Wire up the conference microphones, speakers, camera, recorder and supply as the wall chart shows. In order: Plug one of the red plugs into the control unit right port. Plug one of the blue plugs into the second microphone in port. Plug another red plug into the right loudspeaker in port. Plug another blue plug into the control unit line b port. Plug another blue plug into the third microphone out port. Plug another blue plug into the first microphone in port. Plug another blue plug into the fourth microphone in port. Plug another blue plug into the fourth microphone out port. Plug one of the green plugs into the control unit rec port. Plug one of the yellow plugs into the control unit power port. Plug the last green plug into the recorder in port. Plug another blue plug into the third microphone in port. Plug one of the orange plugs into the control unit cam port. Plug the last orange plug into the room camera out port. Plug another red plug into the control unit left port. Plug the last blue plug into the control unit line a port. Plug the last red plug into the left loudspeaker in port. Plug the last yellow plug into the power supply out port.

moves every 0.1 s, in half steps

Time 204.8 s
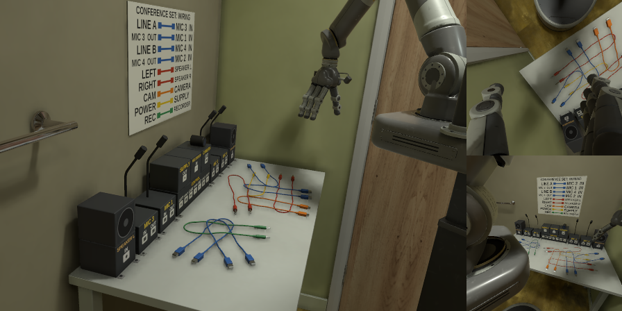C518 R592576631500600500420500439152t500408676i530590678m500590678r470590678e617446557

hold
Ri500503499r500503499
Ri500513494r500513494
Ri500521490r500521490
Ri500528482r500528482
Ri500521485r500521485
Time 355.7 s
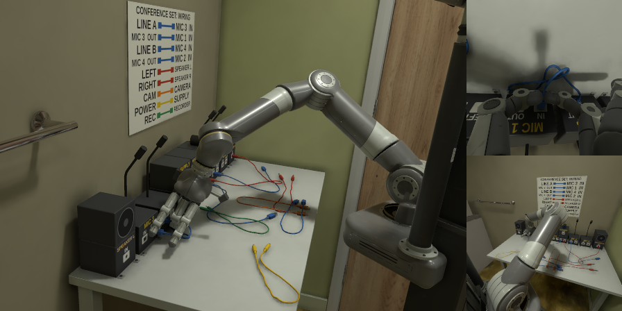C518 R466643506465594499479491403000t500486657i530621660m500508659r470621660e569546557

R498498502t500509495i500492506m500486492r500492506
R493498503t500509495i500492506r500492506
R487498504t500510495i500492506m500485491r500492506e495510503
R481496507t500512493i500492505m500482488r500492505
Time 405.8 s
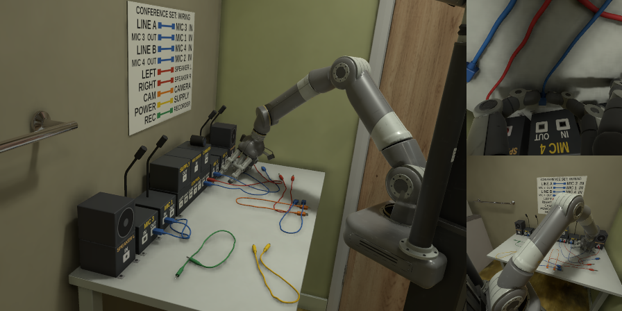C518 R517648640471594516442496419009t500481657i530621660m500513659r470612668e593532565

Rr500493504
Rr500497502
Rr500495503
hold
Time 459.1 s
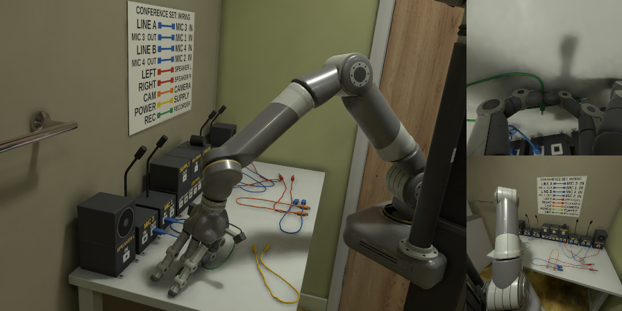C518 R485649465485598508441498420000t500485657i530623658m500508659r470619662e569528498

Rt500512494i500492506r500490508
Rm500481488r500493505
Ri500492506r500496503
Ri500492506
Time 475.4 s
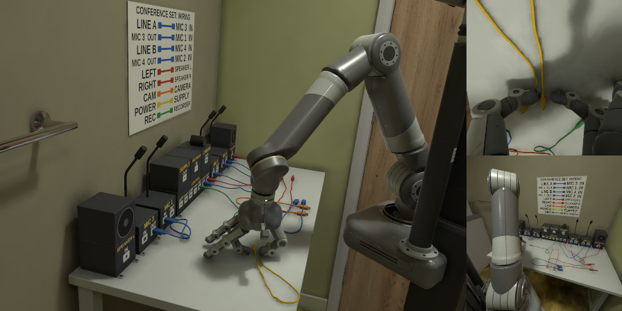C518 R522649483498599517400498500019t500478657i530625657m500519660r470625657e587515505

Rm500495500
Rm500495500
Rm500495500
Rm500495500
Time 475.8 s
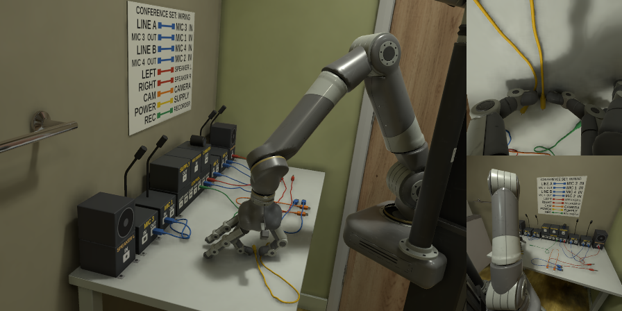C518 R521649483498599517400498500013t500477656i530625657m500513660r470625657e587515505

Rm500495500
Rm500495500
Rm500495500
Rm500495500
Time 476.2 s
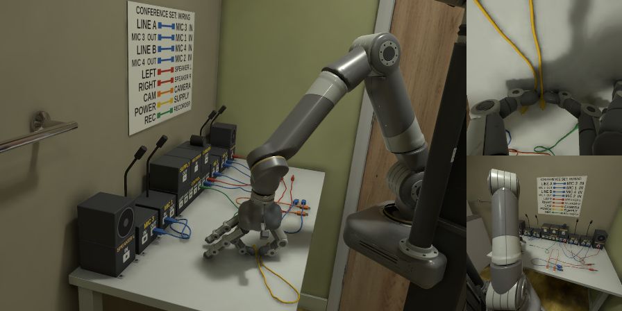C518 R521649483498599517400498500007t500477656i530625657m500508660r470625657e587515505

Rm500495500
Rt500502502m500498499
Rt500506500i500496504m500492495r500496504
Rt500505502i500500501m500498500r500500499
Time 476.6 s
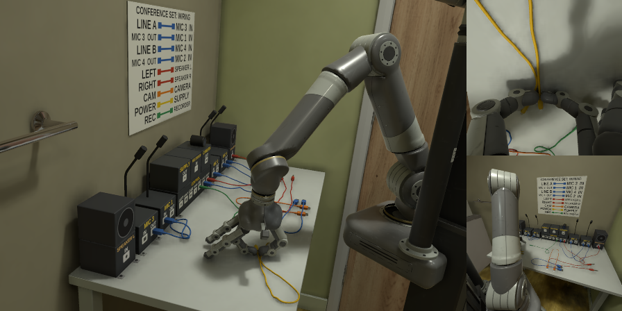C518 R522649483498599517400498500001t500479656i530624658m500504659r470623658e587515505

Rt500503500i500499501m500496498r500499500
Rt500507498i500497502m500489494r500497503
Rt500512495i500494505m500481487r500494505
Rt500513495i500491507m500480486r500492506
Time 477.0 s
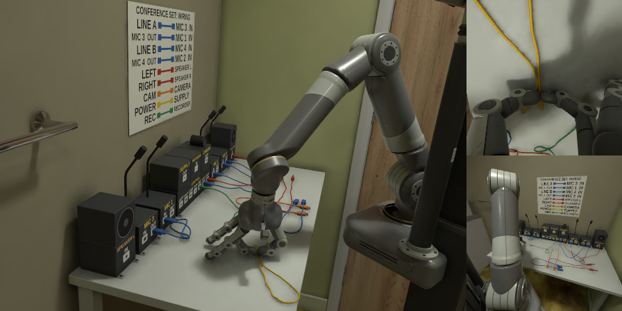C518 R521649482498599517400498500000t500481657i530620661m500504660r470619662e588515505

R500506500t500513494i500491507m500479485r500491507
Rt500513494i500491507r500494505
Rt500514494i500491507r500497502
hold
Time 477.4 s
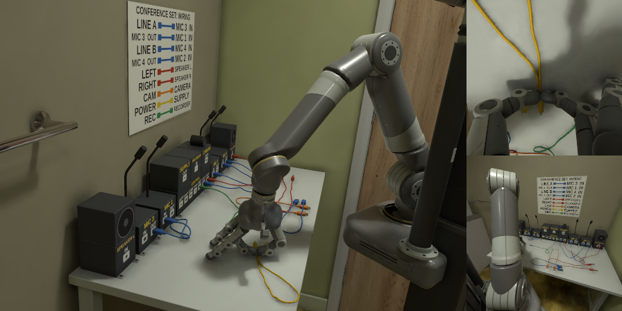C518 R521649482496599516400496500000t500482657i530616664m500502660r470609670e588514505

hold
R504506503i500492506r500497502
R504502503
R504498501
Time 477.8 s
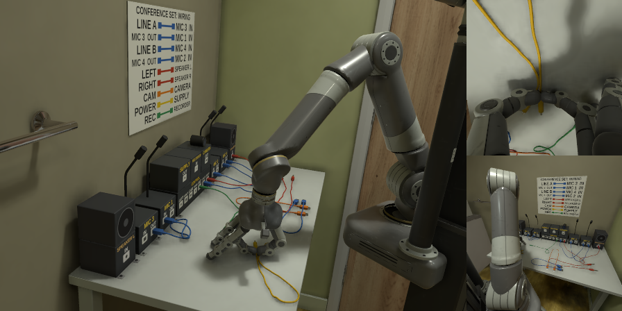C518 R521648482496599517400496500000t500482657i530615665m500503661r470606671e589514505

R504492501500498498500
R502482500502492502500
R502472500501484508500
R500466500500478514500
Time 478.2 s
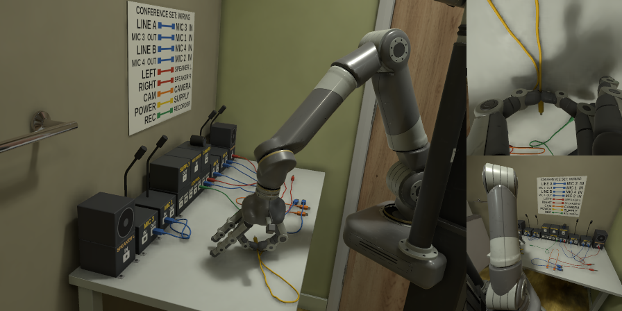C518 R521644482490598516401492491000t500483657i530609670m500503661r470606672e593512506

R500466500499474518500
R500476500498480514500
R502486500499488508500
hold
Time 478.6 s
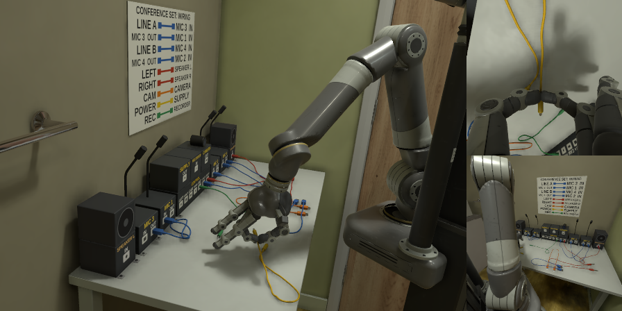C518 R521639482479597513404483478000t500483658i530609670m500503661r470606672e603508506

hold
hold
R499500504t500515491m500477482
R501500508498498500500t500518489m500474478
R501500520498492500500m500473477
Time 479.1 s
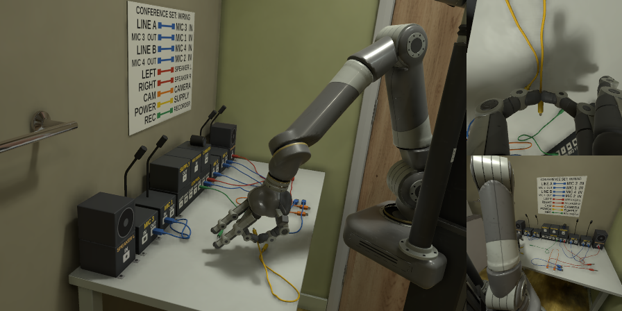C518 R521639483479597513404483478000t500483658i530609670m500503661r470606672e604508506

R499498532498488500500
R499498548498484500500
R500500565498480498500
R500498579496476497500
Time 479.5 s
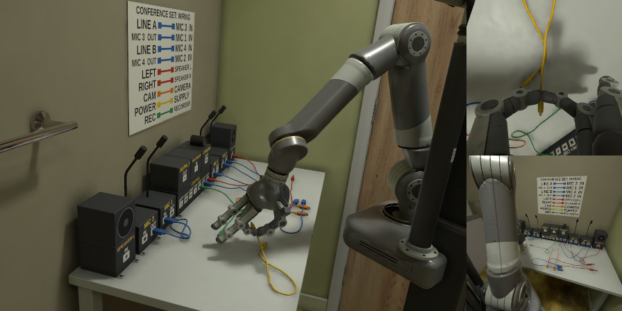C518 R521639494479597509407483466000t500483658i530609670m500503661r470606672e607507510

R499498587496472497500
R500498593496470497500
R500498593496470497500
R498500593496468497500
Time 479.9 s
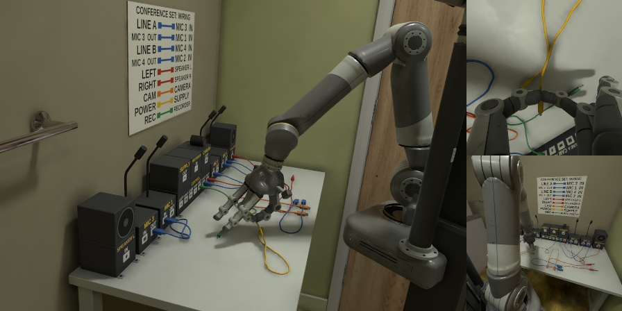C518 R521638513480598501417483447000t500483658i530609670m500503661r470606672e610506516

R495500590496468497500
R487498587499470496500
R480498582499470496500
R466498576499468496500
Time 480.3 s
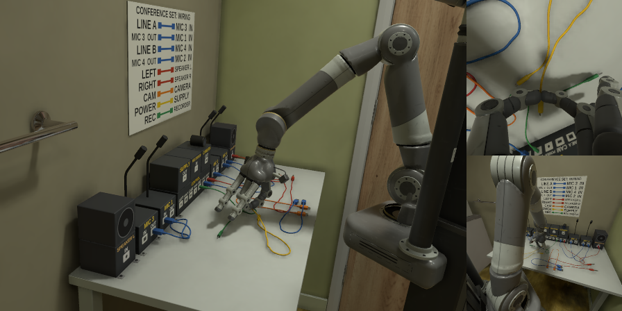C518 R519638533483598494431483429000t500483658i530609670m500503661r470606672e607508525

R453498572499468496500
R442498564499470496500
R435498559498470498500
R431500554501470496500
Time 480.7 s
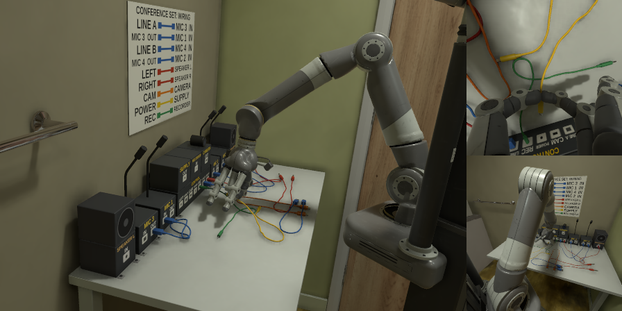C518 R507638547488599488450484415000t500483658i530609670m500503661r470606672e596515538

R432502552503474494500
R435508545507478495500
R442512538513484494500
R451516527515488494500
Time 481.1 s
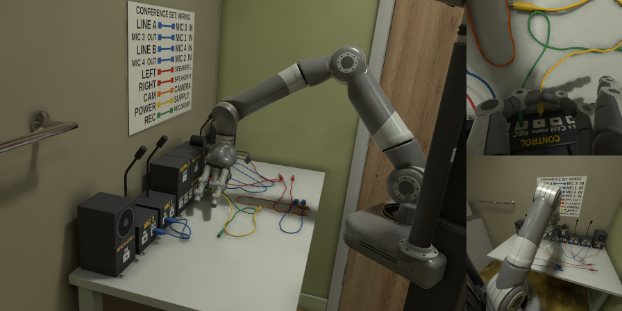C518 R492639558495600491465490407000t500483658i530609670m500503661r470606672e582526546

R463518517515494496500
R476516511512498498500
R485512506510498498500
R490506502
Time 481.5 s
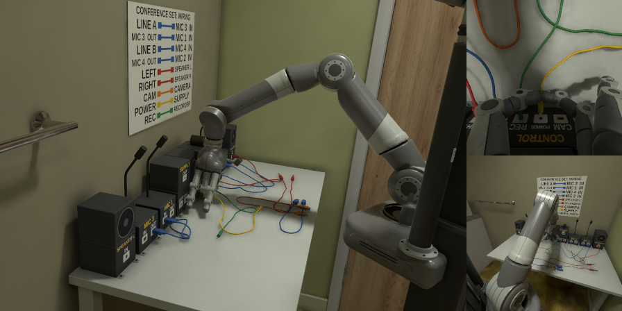C518 R486643561499600500469500405000t500483658i530609670m500503661r470606672e575531544

hold
hold
R500500500
hold
hold
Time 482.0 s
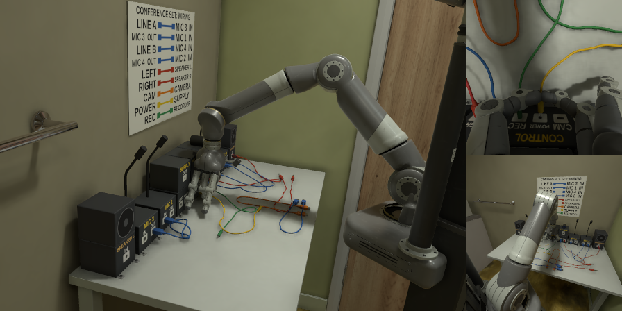C518 R486643561499600501469501405000t500483658i530609670m500503661r470606672e574531544

hold
R500502500502500502500t500515491i500499500m500476481
R498504502t500513492m500479484
R496504501504500503500t500511494m500482487
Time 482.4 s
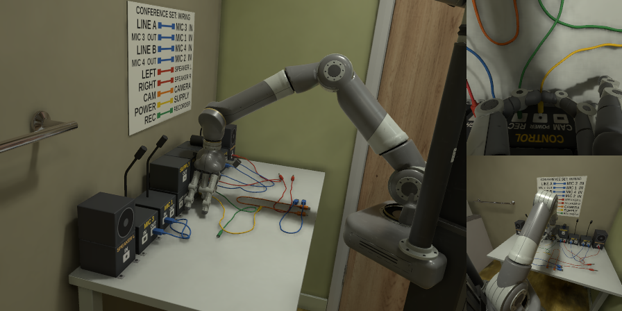C518 R485644561498600502468501405000t500483658i530607671m500503661r470606672e574531544

R491506503503500505500t500510494i500496502m500484488
R491504503501500504500t500509495i500493504m500485489
R491504503m500486490
R491504503i500495503
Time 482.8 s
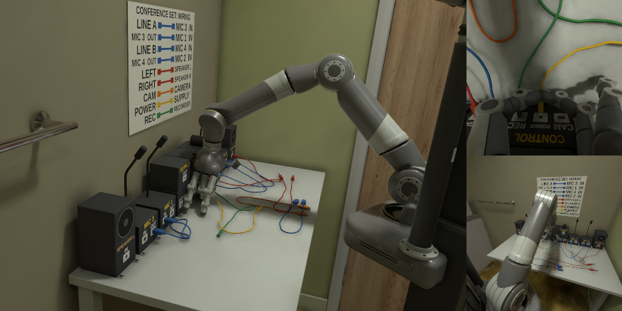C518 R484644562496600504467502406000t500483658i530601674m500503661r470606672e574531543

R489504504500498502500t500508496i500497501m500487491
R489502506501498504500i500498501
R487500506503496509500
R487496506504492515500i500497501m500488491
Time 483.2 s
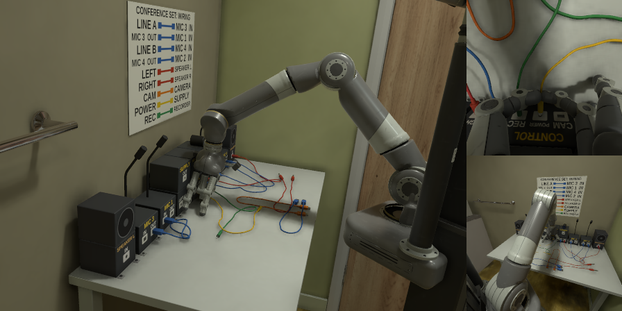C518 R484644562491599506467503406000t500483658i530599675m500503661r470605672e575530543

R489494506505492521500
R491490507504492525500i500498501
R493486507506492525500i500497501
R495486505507494523500i500497501
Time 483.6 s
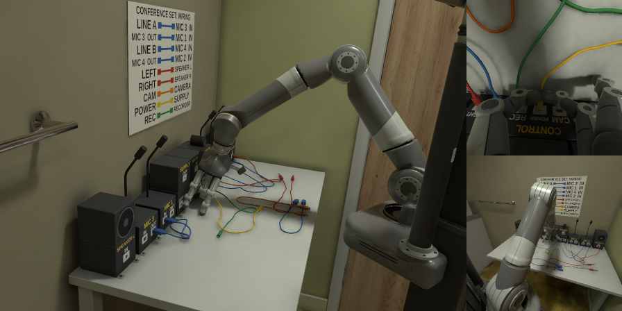C518 R483643562475596510471503404000t500483659i530597676m500504661r470605672e582524541

R493488503503494519500m500487491r500501499
R493490503502496512500
hold
Rr500498501
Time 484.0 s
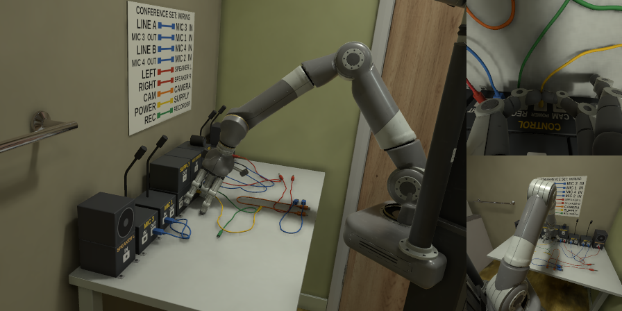C518 R483642563468594511473502404000t500483659i530594676m500504662r470605672e585522541

Rr500496502
hold
hold
Rr500496502
hold
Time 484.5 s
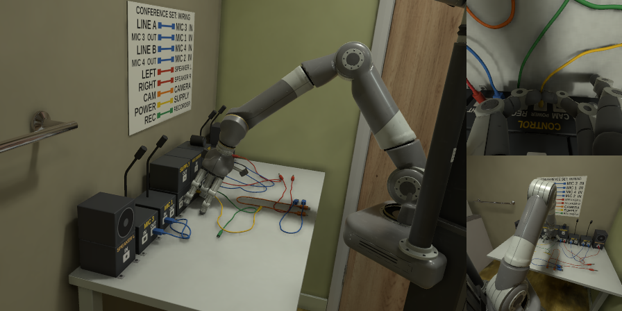C518 R483642563468594511473502404000t500483659i530594676m500504662r470601674e585522541

R496494499
hold
Rr500497501
hold
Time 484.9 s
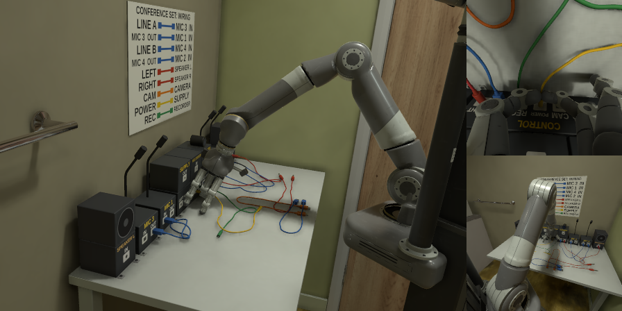C518 R483642562468594511473502404000t500482659i530594676m500504661r470598675e586522541

R494496501t500514491i500504498m500479484r500499500
R491496503500498502500t500520486m500470474
R485494504500496502500t500521486i500502499m500469474r500499500
R477494507502494502500i500499501m500469473r500498501
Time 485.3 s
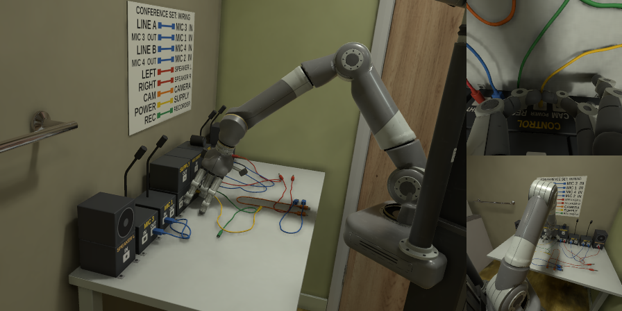C518 R482642563468594510475502403000t500483659i530597675m500504661r470598675e585522542

R473494508502492502500r500497501
R469492507i500498501
R467492507501494504500
hold
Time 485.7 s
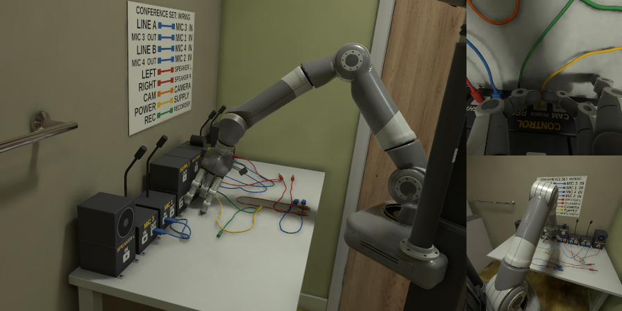C518 R482642563469595509477502403000t500483658i530595676m500505661r470595676e585523543

hold
R465492507503496505500
R463494507505496505500
R462494509508498503500
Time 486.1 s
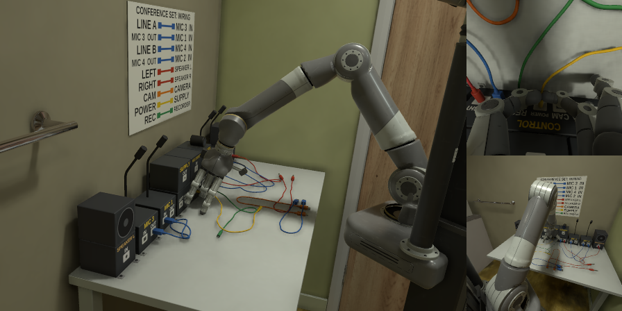C518 R482642563469594511476503403000t500483658i530595676m500505661r470595676e584523542

R460494508508498503500
hold
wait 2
Rt500518489i500502499m500472477r500501500
R464494509t500510494i500513493m500487488r500510495
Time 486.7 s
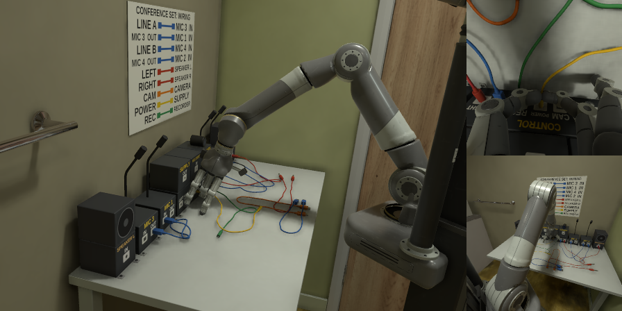C518 R482642563470595512475504403000t500483658i530596676m500505661r470596675e584523541

R469494507504496503500t500500499i500516491m500506497r500517491
R475496504504498503500t500497500i500523485m500513499r500518489
R484496502502498502500t500496501m500513500r500515491
R492494501500498502500t500495502i500512491m500511502r500515489
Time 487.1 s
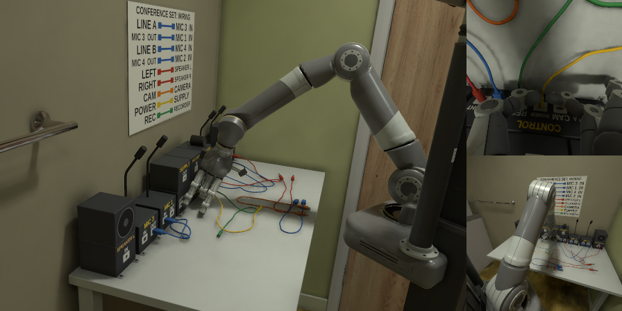C518 R482643563470594513475505403008t500483656i530617663m500514659r470614666e584523540

R498492502i500507495m500504501r500511491
R504490501500500500500t500496502i500505496
R508484499t500496502m500499500
R511476496t500500501r500505496
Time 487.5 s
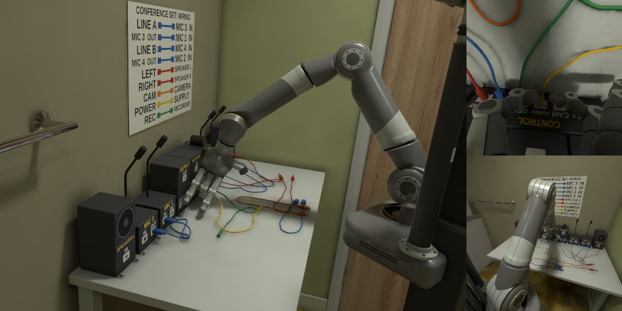C518 R483640563469594513475505403016t500479658i530623658m500519660r470621661e586521540

R515468492498494498500t500501500i500503498r500505496
R518464489498488498500
R523464483498480498500i500503497r500501499
R526468474498472498500i500501499
